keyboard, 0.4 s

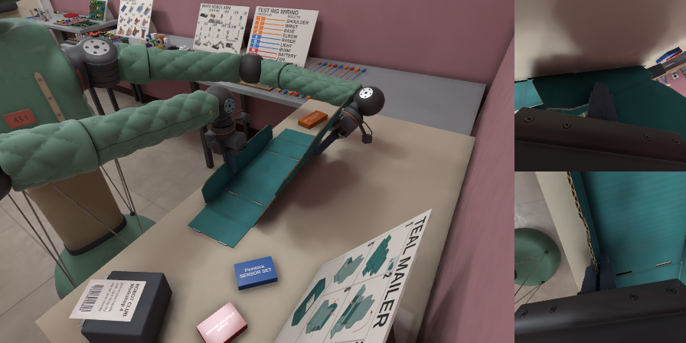R -109 546 708, 6 100 -4, 85 -7 -53, 3. L 155 531 756, -74 55 -38, 0 -57 -82, 0. Base. Camera 586, -4 62 78, 100 6 0

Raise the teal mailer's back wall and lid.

R> d2 i2 j2 x3 L> d40 f22 s3 k7 q1 l8 B 0 0 -0.1
